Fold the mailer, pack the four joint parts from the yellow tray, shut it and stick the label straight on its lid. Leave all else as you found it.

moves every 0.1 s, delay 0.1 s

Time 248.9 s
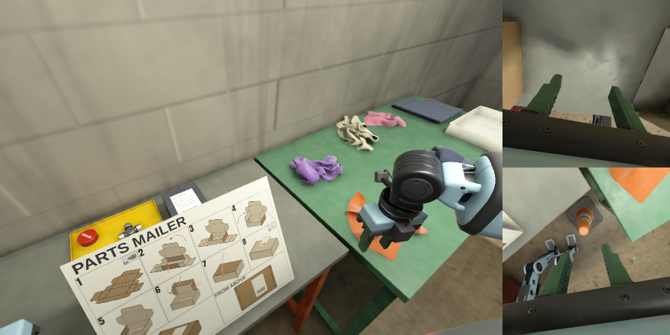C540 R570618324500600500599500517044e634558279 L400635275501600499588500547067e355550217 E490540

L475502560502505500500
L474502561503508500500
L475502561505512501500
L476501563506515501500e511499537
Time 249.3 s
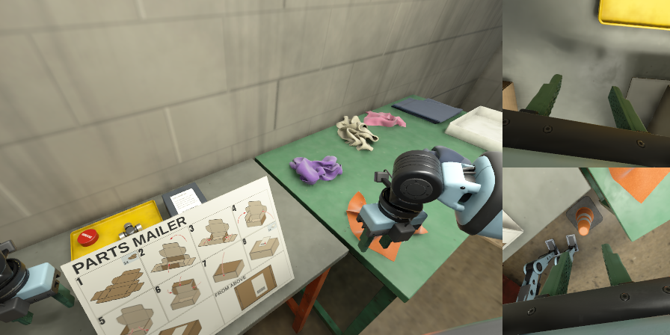C540 R570618324500600500599500517044e634558280 L390636302500600502592499539067e357548236 E490540

L476502562506517502500e513500537
L476502562507517502500e515503537
L476502561506517501500
L477502561506517501500
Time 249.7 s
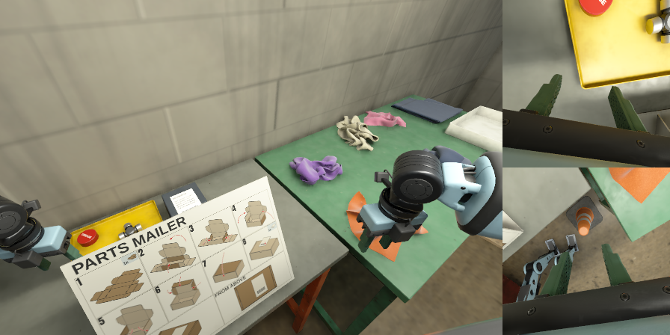C540 R570618324500600500599500517044e634558279 L381637328500599511599498515067e363549252 E490540

L481508555506516502500
L486515547506514502500
L492516532505510501500
L496514519503507501500
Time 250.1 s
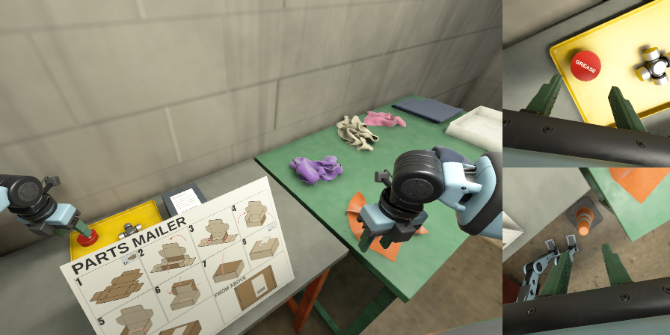C540 R570618324500600500599500517044e634558279 L374641350502598518600499493067e373556267 E490540

L498508508
hold
hold
hold
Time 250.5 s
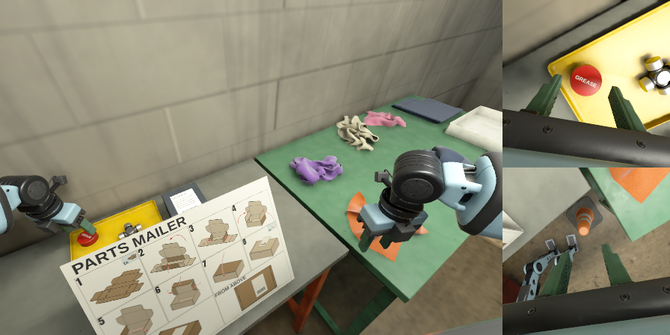C540 R570618324500600500599500517044e634558279 L373643354503598520599500489067e378560272 E490540

hold
L500506501500506500500
L501513501500512500497
L501520501500512500500
L501522501501509500500
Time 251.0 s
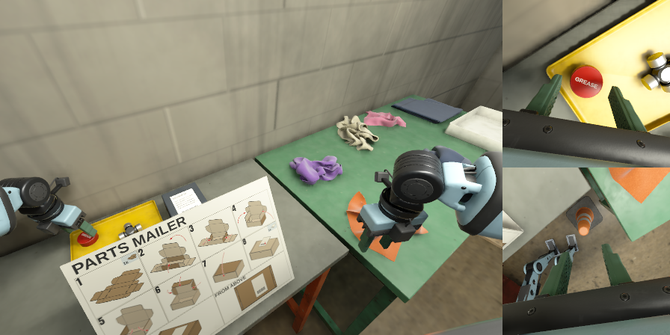C540 R570618324500600500599500517044e634558279 L373646354504598519598500480065e379562272 E490540

L500520500501505500500e510511506
L500515501500502500480e509507505
L500507501e505504503
Le501503500
